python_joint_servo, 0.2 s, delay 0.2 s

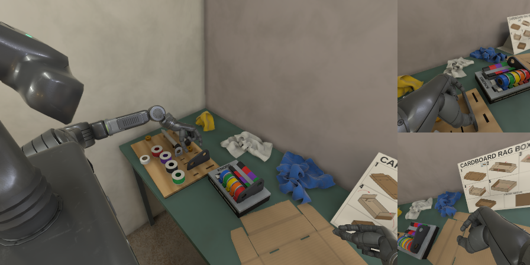R joints 30 45 -16 95 74 -68 49, 519 -236 210, -5 78 -62, 95 -14 -26, 3, tips 15 33 124, 16 60 125, 6 44 74, -10 40 66, -21 39 60. L joints 17 62 -19 91 92 -50 2, 474 351 131, -3 -51 -86, -99 12 -4, 38, tips 15 -10 125, 15 -83 126, 6 -43 74, -10 -40 66, -22 -40 58. Torso joints 380. Base. Camera 71 -235 741, 48 64 -60, 79 -61 -3
right.servo_j([0.531, 0.779, -0.282, 1.666, 1.298, -1.188, 0.849])
right.gripper.move(0.003)
right.move_thumb(0.015, 0.033, 0.124)
right.move_index(0.016, 0.060, 0.125)
right.move_middle(0.006, 0.044, 0.074)
right.move_ring(-0.010, 0.040, 0.066)
right.move_little(-0.021, 0.039, 0.060)
left.servo_j([0.299, 1.081, -0.333, 1.592, 1.607, -0.871, 0.043])
left.gripper.move(0.038)
left.move_thumb(0.015, -0.010, 0.125)
left.move_index(0.015, -0.083, 0.126)
left.move_middle(0.006, -0.043, 0.074)
left.move_ring(-0.010, -0.040, 0.066)
left.move_little(-0.022, -0.040, 0.058)
torso.move(0.380)
base.move(0.000, 0.000, 0.000)

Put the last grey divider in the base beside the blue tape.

right.move_little(-0.021, 0.039, 0.059)
left.servo_j([0.298, 1.167, -0.374, 1.490, 1.484, -0.924, -0.007])
left.move_middle(0.007, -0.043, 0.073)
left.move_little(-0.021, -0.039, 0.060)
